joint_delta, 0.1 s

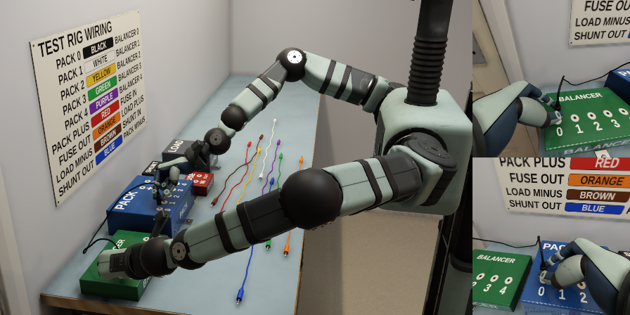R joints 112 5 44 81 14 16 22, 648 65 109, 17 70 -70, 97 -25 -1, 3, tips 13 26 104, 14 46 106, 5 38 54, -9 35 48. L joints 109 51 34 76 -8 -13 -14, 648 306 74, 20 -70 -69, -97 -26 -1, 1, tips 13 -30 104, 13 -51 105, 5 -37 54, -8 -36 49. Torso joints 687. Base. Camera 257 1077 678, 17 -90 -40, -98 -19 1

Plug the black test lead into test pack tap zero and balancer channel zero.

R498498500498500500500497t501509498i501491497m500500500r500500500 L498499500499500500500499t500494498i501506498m500500501r500500500 B500500500
